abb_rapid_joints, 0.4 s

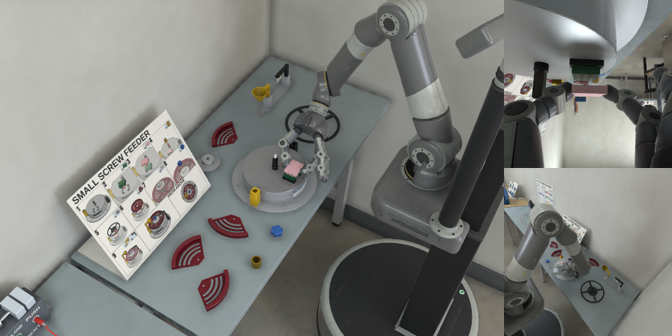R joints 9 23 -3 132 38 76 96, 423 139 104, -7 80 -60, -100 -7 2, 36, tips 0 -30 175, 30 94 176, 0 29 178, -30 95 176. Torso joints 684. Base. Camera -129 1231 1415, 37 -57 -74, -84 -55 0
MoveAbsJ [8.9,23.0,-3.5,132.0,38.2,76.0,96.5], vmax, fine, tool0;
g_MoveTo 36.2;
Set_thumb [0.0,-30.1,175.5];
Set_index [30.3,94.1,175.9];
Set_middle [0.0,29.3,177.5];
Set_ring [-30.3,95.0,175.9];
Set_torso [683.8];
Set_base [0.0,0.0,0.0];

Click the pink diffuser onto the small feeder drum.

MoveAbsJ [8.9,23.1,-3.5,132.2,39.1,75.4,96.3], vmax, fine, tool0;
g_MoveTo 21.2;
Set_thumb [0.0,-6.7,166.8];
Set_index [30.3,94.1,176.0];
Set_middle [0.0,-7.6,162.6];
Set_base [0.1,0.0,0.0];
